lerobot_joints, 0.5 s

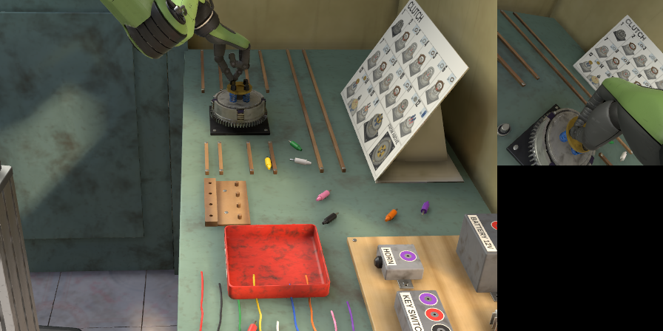R joints -6 39 93 -79 74, 386 -501 112, -8 -7 -99, 36 -93 4, 0, tips 18 41 122, 17 52 123, 6 44 68, -10 40 60. Torso joints 917. Base. Camera -1140 -619 814, 85 4 -53, 7 -100 3
{"j1.pos": -6.3, "j2.pos": 39.4, "j3.pos": 92.8, "j4.pos": -79.4, "j5.pos": 74.2, "grip.pos": 0, "thumb_x.pos": 18.3, "thumb_y.pos": 41.0, "thumb_z.pos": 122.1, "index_x.pos": 16.9, "index_y.pos": 52.0, "index_z.pos": 123.1, "middle_x.pos": 6.3, "middle_y.pos": 44.0, "middle_z.pos": 68.4, "ring_x.pos": -9.9, "ring_y.pos": 40.2, "ring_z.pos": 60.2, "t1.pos": 917.0, "forward.pos": 0.0, "left.pos": 0.0, "turn_left.pos": 0.0}

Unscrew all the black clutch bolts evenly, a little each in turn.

{"j1.pos": -13.8, "j2.pos": 42.3, "j3.pos": 95.2, "j4.pos": -59.5, "j5.pos": 39.6, "grip.pos": 0, "thumb_x.pos": 16.6, "thumb_y.pos": 53.4, "thumb_z.pos": 117.3, "index_x.pos": 19.0, "index_y.pos": 39.3, "index_z.pos": 118.1, "middle_x.pos": 6.3, "middle_y.pos": 44.1, "middle_z.pos": 63.5, "ring_x.pos": -9.9, "ring_y.pos": 42.0, "ring_z.pos": 56.2, "t1.pos": 916.4, "forward.pos": 0.1, "left.pos": 0.0, "turn_left.pos": 0.0}
